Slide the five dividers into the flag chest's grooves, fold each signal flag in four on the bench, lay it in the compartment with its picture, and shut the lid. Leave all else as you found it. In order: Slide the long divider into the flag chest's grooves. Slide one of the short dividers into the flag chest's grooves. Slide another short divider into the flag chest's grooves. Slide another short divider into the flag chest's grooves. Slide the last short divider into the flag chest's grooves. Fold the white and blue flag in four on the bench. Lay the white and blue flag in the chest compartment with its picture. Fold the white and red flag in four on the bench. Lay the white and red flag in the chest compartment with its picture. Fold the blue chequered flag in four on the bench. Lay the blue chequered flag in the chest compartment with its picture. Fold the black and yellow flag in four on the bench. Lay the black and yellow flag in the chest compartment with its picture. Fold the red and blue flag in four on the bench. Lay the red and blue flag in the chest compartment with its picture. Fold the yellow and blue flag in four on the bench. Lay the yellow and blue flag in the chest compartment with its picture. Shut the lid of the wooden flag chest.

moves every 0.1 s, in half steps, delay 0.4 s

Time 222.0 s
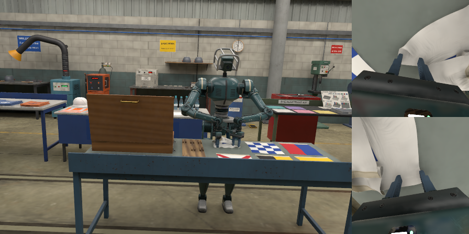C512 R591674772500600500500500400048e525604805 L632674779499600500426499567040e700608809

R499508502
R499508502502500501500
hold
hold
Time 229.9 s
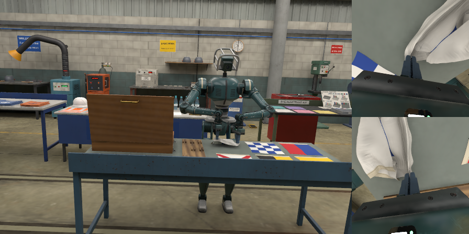C512 R589657773499600500501500400002e521599803 L634666776500600500461500592002e702602805

R500458500495500502500 L505464494498530499500
R498458499495500502500 L505458494496524498500
R498456499496500500500 L504452495494514499500
R498456499496500500500 L504444495494504499500
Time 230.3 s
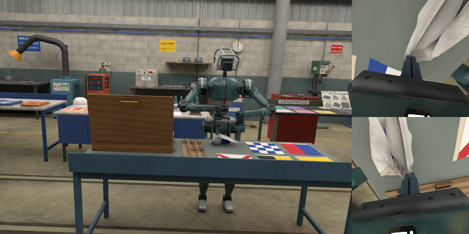C512 R589647772500600496501496400002e520596802 L635660774500600500485500599002e703598803

R500456500496500500500 L505442498494500499500
R500456500496500500500 L503440499492500498500e512468490
R500456500495500502500 L502440501492500498500
R498458499495500502500e496474489 L502442501494500499500
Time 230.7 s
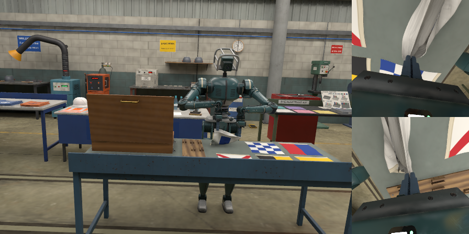C512 R589638772500600492501492400002e519592801 L636650773500600497500503600002e706593801

R500458500494500499500e495464488 L502440501493500501500
R501456498494500499500e493458488 L502440501493500501500
R500456500496500500500e497458488 L502440501494500499500
R500456500496500500500e496460489 L502440501494500499500
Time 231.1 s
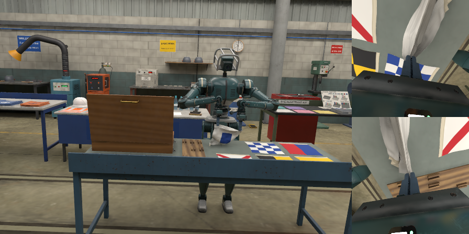C512 R589628773499599488501488401002e519589799 L636636773501600491499509600002e707587799

R500456500496500500500e495458491 L501438498493500501500
R500458500496500500500e497462492 L502442501494502499500e503460490
R501462498496500500500e496460494 L502448501494500499500e503452490
R500468500496500500500e495460496 L502458501494500499500e505458494
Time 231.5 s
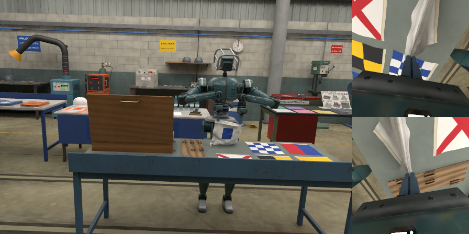C512 R589618772500599484500484401002e518580796 L637623773501599486499514599002e708581798

R500476500e497472496 L501468498e504470497
R500486500497500501500 L500478500497500501500e501480498
R501492498 Le504488500
L500498500
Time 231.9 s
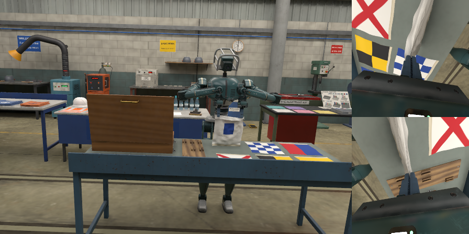C512 R589609772500598481500481402002e517569794 L637610773501598480500520598002e709571795

hold
hold
hold
hold
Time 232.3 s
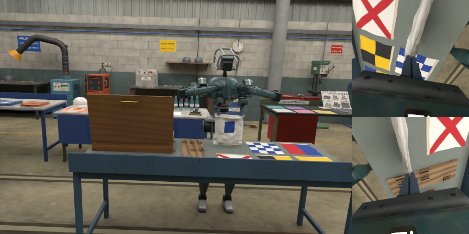C512 R590607772500598480500480402002e517568794 L637607773500598479499521598002e709568795

hold
hold
hold
hold
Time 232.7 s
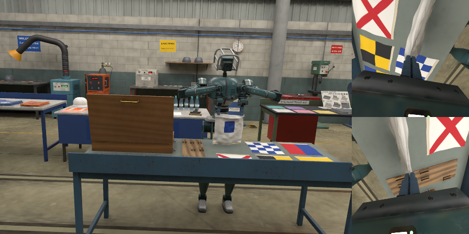C512 R590607772500598479500479402002e517568794 L637607773501598479499521598002e709568795

hold
hold
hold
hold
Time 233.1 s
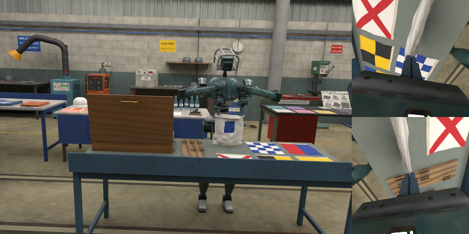C512 R590607772500598480500480402002e517568794 L637607773501598479499521598002e709568795

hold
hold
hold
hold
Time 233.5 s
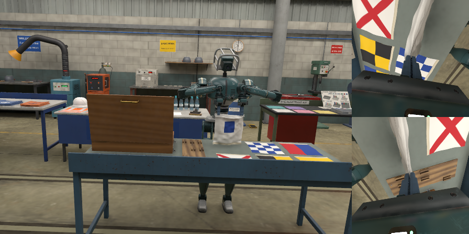C512 R590607772500598480500480402002e517568794 L637607773501598479499521598002e709568795

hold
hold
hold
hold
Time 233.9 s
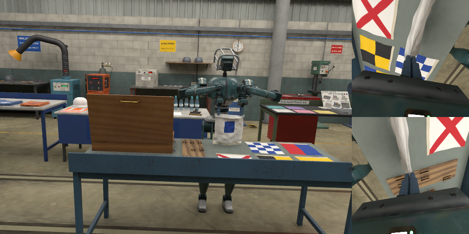C512 R590607772500598480500480402002e517568794 L637607773501598479499521598002e709568795

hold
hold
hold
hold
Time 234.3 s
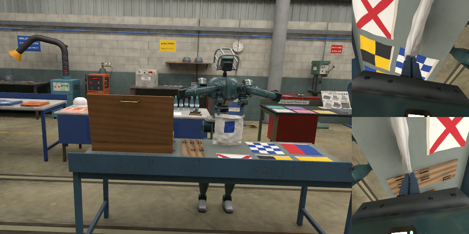C512 R590607772500598480500480402002e517568794 L637607773501598479499521598002e709568795

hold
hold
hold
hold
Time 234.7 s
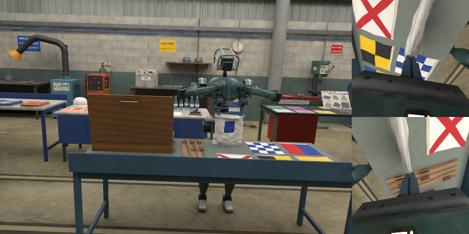C512 R590607772500598480500480402002e517568794 L637607773501598479499521598002e709568795

R498500490 L501500489
R497500479503500499500 L500500478503500499500
R499500466 L500498464
R499500457503498499500 L500498455503500499500
R499500453502498501500 L500498453504500502500
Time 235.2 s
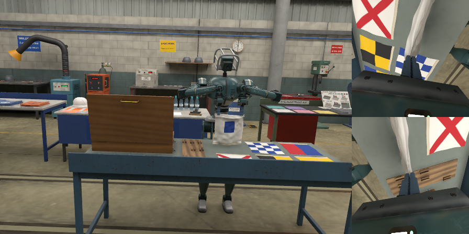C512 R589607772500598480500480402002e517568794 L637607772501598479499521598002e709568795

R499500453504500500500 L500500453504500502500
R499500453 L500500451503500499500
R498502454503500499500 L500500453503500499500
R498510468502500501500 L500508469503502499500
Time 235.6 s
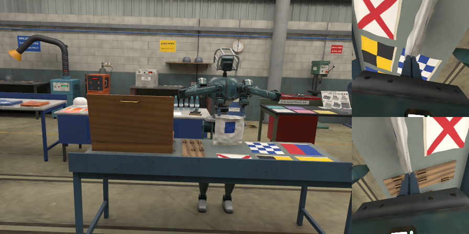C512 R589607763500598482501482402002e518567793 L637607763500598482499518598002e707568794

R500518487502500501500 L500520487502500501500
R499526511502500501500 L502528510502500501500
R499530529 L502530528
R499532538 L501532538
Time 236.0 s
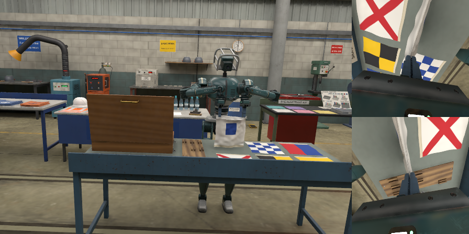C512 R589607754500599485501485401002e521567791 L638608754500599485500515599002e704567792

R499534538503500499500 L501534538503500499500
R500534536 L500534536
R500534536 L501534534503500499500
R499532538502500501500 L502534537
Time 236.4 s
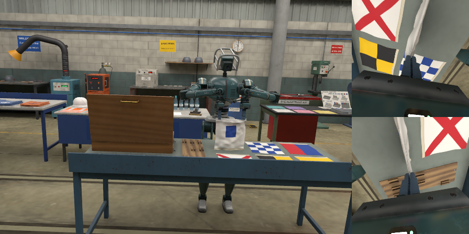C512 R589613758500599486501486401002e521570792 L638613758500599486500514599002e706570793

R500532536e489510508 L500534536502500501500
R500534536503500499500 L501534534503500499500e510510507
R499534535503500499500 L501534534503500499500
R500534536 L500532536503500499500
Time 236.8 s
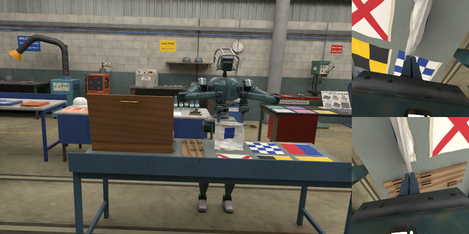C512 R589620766500599487501487401002e518574794 L638621766500599488500512599002e708574795

R500532536502500501500 L502534537
R500532536504500502500 L503534535502500501500
R499534538 L500536536504500502500
R499534535503500499500 L500534536504500500500
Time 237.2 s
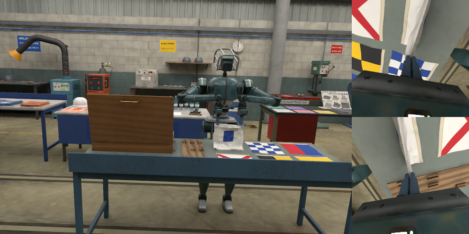C512 R589629774501599489501489401002e516579797 L637629775501599489500511599002e710579797

R499536535503500499500 L501534534
R500536536503500499500 L501536534503500499500
R501536534504500500500 L502538532504500500500
R499538529506500501500 L502540528507500499500
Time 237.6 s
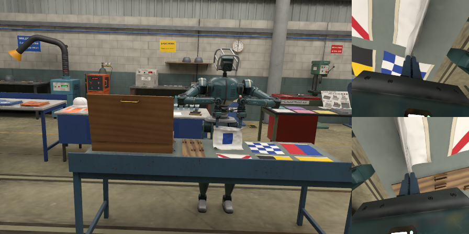C512 R589635781500600491501491400002e515582798 L637636781500600491499509600002e711582799

R499540520509500500500 L501542521509500500500
R499544506511500501500 L500544504509500500500
R500544491511500501500 L501544489512500499500
R500538478512500499500 L502538479512500499500
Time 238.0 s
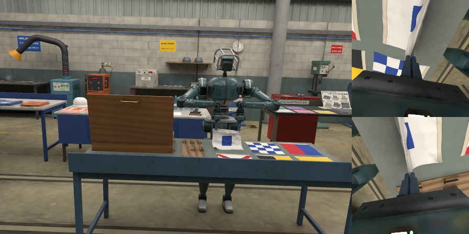C512 R589643789500600494501494400002e514586801 L638644789500600494499506600002e712586802

R499534470509500500500 L501534471509502500500
R499532466509500500500 L499532466507502499500
R501532467509500500500 L500532464509500500500
R500532464509500500500 L500530464509500500500
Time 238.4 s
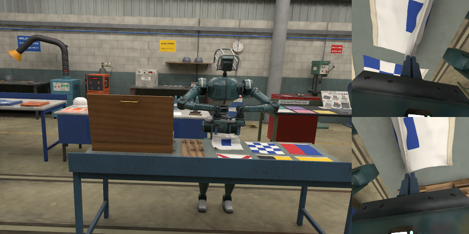C512 R589653789500600502501502400002e515590802 L638653789500600502499498600002e711591803

R500530464511500501500 L500530464509500500500
R500528464512500499500 L500530464509500500500
R500528464510500498500 L500528464512500499500
R500530464511500501500 L500528464512500499500
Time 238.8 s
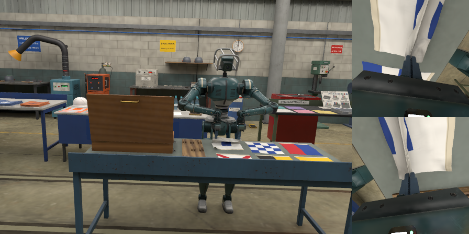C512 R589660782500600509501509400002e518593801 L638660782500600509500491600002e708593802

R501528467511500501500 L499528466512500499500
R500522473511500501500 L500522473511500501500
R500516482507500499500 L500514482506500501500
R500508491 L499508488503500499500
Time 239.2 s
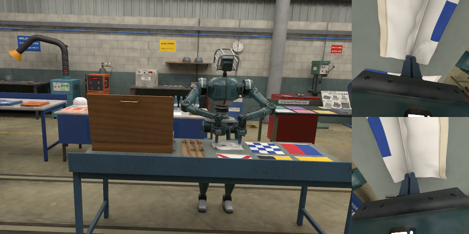C512 R589666774500599517501517401002e524595799 L638667774500598517500483598002e702595800

hold
L500500500
R500500500502500501500
hold
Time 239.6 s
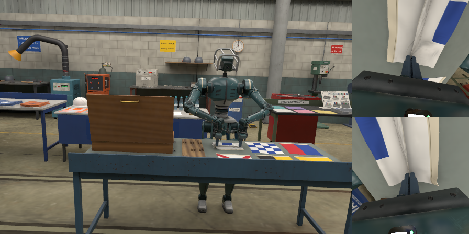C512 R589671768500597524501524403002e530597797 L638671768500597524500476597002e695597798

hold
hold
R500504491491498500500e496492498 L500502496493498501500
R501506485482498500500 L500504491484496501500
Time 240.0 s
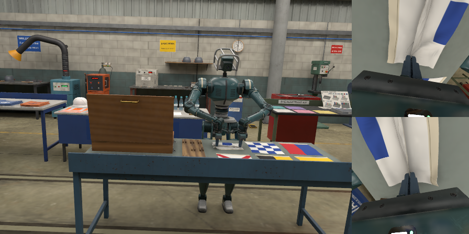C512 R589671768500597524501524403002e530597797 L638671768500597524500476597002e695597798

R499506484479498501500 L500506491479496501500
R499506484478498500500 L500506491478496500500
R499506484479496498500 L501506489478496500500
R499506484480496499500 L501506489480496499500
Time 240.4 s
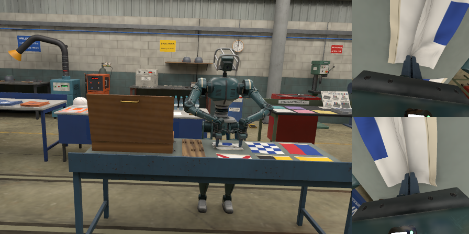C512 R589671767500598520502520402002e530596797 L638672768500598520499480598002e696596798

R501504489487498500500 L499504493488498501500e507494499
hold
R498502499
hold
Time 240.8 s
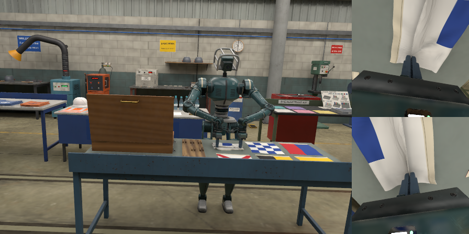C512 R589672764500600504504504400002e528596798 L638673766500600504496496600002e699597800

R500502500500500500540 L502500501500500500540
R500502500500500500540 L502500501500500500540
R500500500500500500536 L500500500500500500537
hold
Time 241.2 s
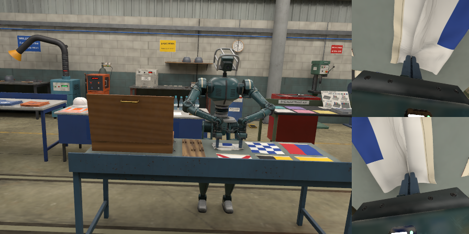C512 R589673763500600500505500400002e527596798 L638673765499600501495499600002e700596800

hold
hold
hold
hold
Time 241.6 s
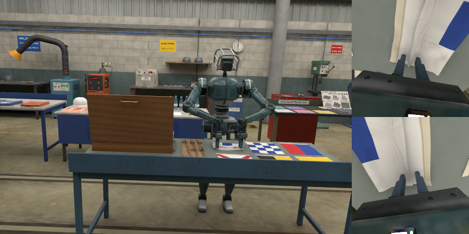C512 R589673763500600500505500400031e527596798 L638673765499600501495499600030e701596800

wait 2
R500498500
R500490500 L500492500498502499500
R499480502500502500500 L501480498
R500468504500504500500 L500468496499504497500
R501458507500508500500 L498458495501508498500
R505456513501514498500 L495458493499514502500
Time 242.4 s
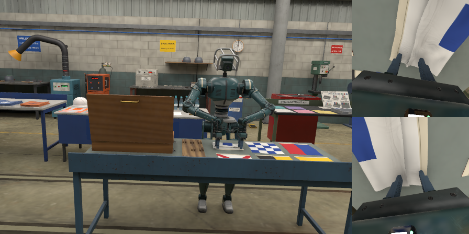C512 R589673763500600500505500400045e527596798 L638673765499600501495499600044e700596800

R509462522499520497500 L491464491500520504500
R513470528499524497500 L487470489500524504500
R515476529500528496500 L486474489500526504500
R515480529499528493500 L484478492502528505500
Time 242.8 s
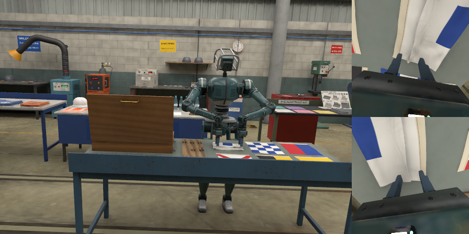C512 R589665764500600500500500400045e524593798 L637665764500600500500500600044e702592798

R515480528498526495500 L483480494503528504500
R514484522499522497500e497498501 L487484496501522503500
R511488514499516497500 L490488497501516503500
R505494507501508498500 L496494500501508503500
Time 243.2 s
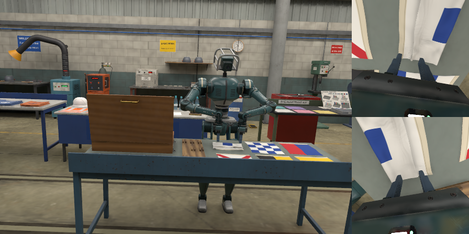C512 R592658770504600499481500402045e521593800 L635659762496600500519500598044e701589797

L498498499
hold
hold
hold
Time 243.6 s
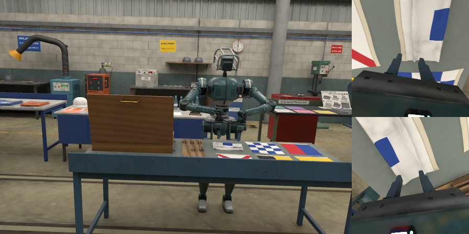C512 R594655774506600497468499405045e520593800 L632656761494600502532500595044e700588796

R500504504500496500497 L504504511498496499497
R497506512499492502500 L506506521499492497500
R493510519501488503500 L511510532499488497500
R490512524501484503500 L513512542499484497500
R490516531500480504500 L518516555500480496500
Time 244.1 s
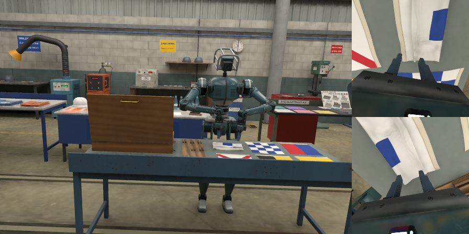C512 R594655775506600498466500406045e520593800 L632656761494600502533500594044e700588796

R490518533502476505500 L519520565500476496500
R490522533502474505500 L518522569500474496500
R490526531500476504500 L517526566500476496500
R493532523501480503500 L514532549500482496500e513514515
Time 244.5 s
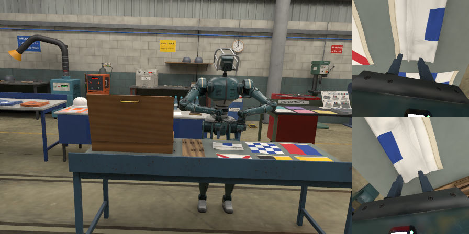C512 R593657778505600499475500403042e519593801 L634658768496600501525500597041e703589798

R496534513501486503500 L508536533501488498500
R496530507500492500500 L503532521500492500500
R497524505500496500500 L502524514500494500500
R499514502500498500500 L501514507
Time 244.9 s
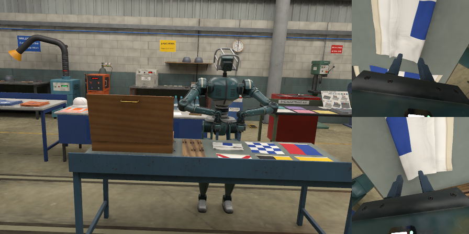C512 R591662785501600499493499400042e518594802 L638662782499600500507500600041e709594803

hold
hold
hold
hold
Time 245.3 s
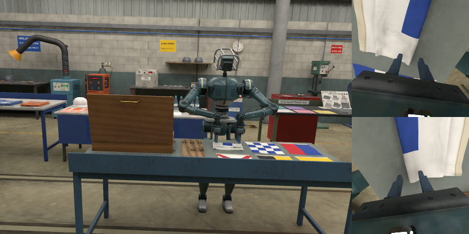C512 R590669787500600500500500400042e519597804 L639669788500600500500500600041e709597806

R500506500 L501504498
R499512502 L501510498
R499514502 L500514500
R500512500 L498514499
R500508500
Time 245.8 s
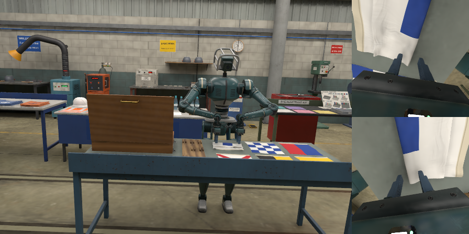C512 R590669787500600500501500400042e519597804 L639670788500600500500500600041e709597806

hold
L499500502
hold
hold
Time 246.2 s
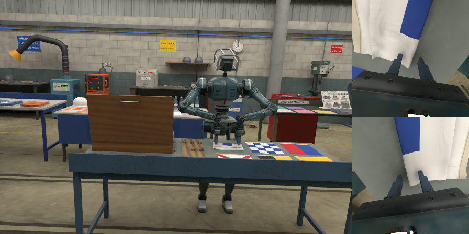C512 R590672787500600500501500400042e519598804 L639672787500600500500500600041e709598806

R500502500 L500502500
R500504500 L500504500
R500506500 L500506500
R500506500
R500506500 L500504500
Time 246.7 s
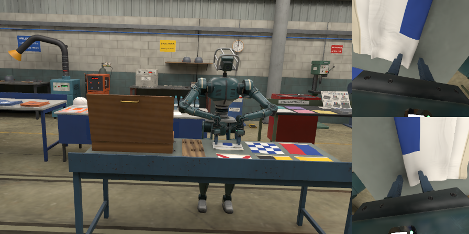C512 R590672787500600500501500400042e519598804 L639672788500600500500500600041e708598806

R500504500 L500504500
R500504500 L500506500
R500506500 L501506498
hold
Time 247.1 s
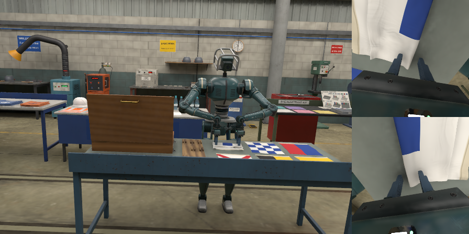C512 R590673787500600500501500400042e519599804 L639673788500600500500500600041e708598806

hold
R499504497502500501489 L500502496500498500489
R499504493 L500502491
R500504491 L500502491
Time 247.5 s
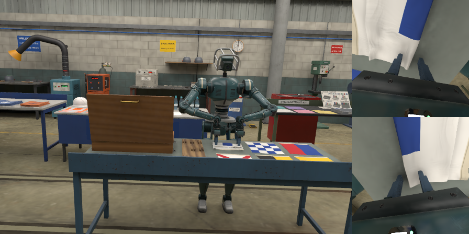C512 R590673787500600499501499400042e519599804 L639674788500600500500500600041e708599806

hold
hold
L501502498
hold
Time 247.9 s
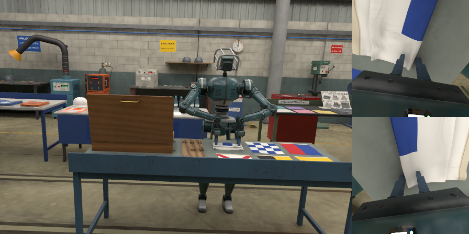C512 R590673786500600500500500400030e520599804 L639674786500600499499501600030e708599806

hold
hold
R497504496501500498488 L500502496502502501488
R498504490 L501502489
R498504490 L501502489500500500500
L500502496
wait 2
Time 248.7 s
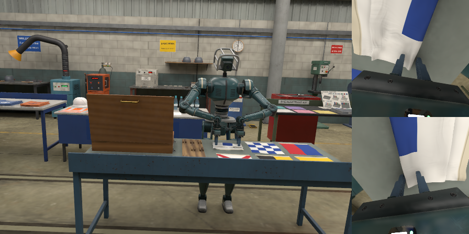C512 R590673785500600499501499400023e520599804 L639674786500600500500500600025e708598806

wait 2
R500504496500500500491 L500502496500500500491
R500504491500500500491 L500504491500500500491
R497504492502500501493 L500504491500500500492
R497506496502500501495 L503504495500500500495
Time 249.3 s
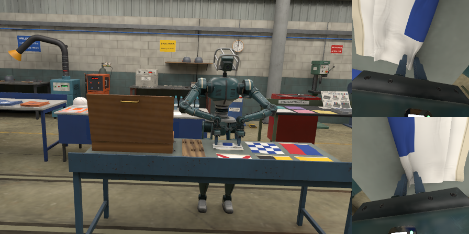C512 R590673785501600500501500400019e520599804 L639674785500600500499500600018e707598806

R497504496499500502495
L503504499
hold
hold
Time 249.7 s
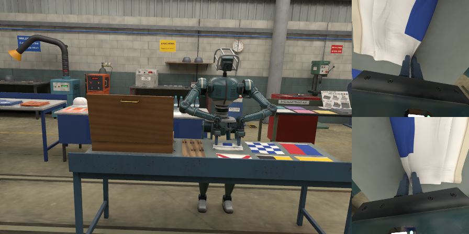C512 R590673784501600500501500400009e520598803 L638674784500600500499500600006e707598805

hold
R496494498 L502494496
R497482496 L503480495
R497468492 L501464494
R498456490 L501454494
R497442488502500501500 L502442487
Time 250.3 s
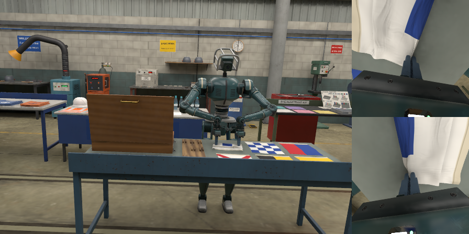C512 R590673783500600500501500400003e520598803 L638674783500600500499500600002e707598805

R498434481 L502432483501500498500
R498434472 L501430471
R499438462 L501438462
R499440453 L500440453
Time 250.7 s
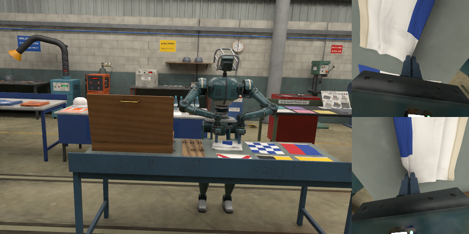C512 R590667782500600500501500400003e519596802 L639667782500600500499500600002e708596804

R499446448 L500446449
R499452444 L499450446
R499454439 L499452442
R498462435e519470478 L500460436
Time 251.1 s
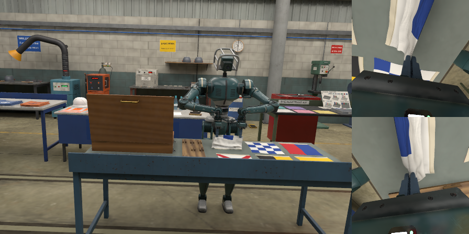C512 R590651775500600500501500400003e519588798 L639651775500600500499500600002e708588800

R498470435 L499470433e475474479
R499478439 L499478439
R499484448 L499482448
R499488462 L501488461
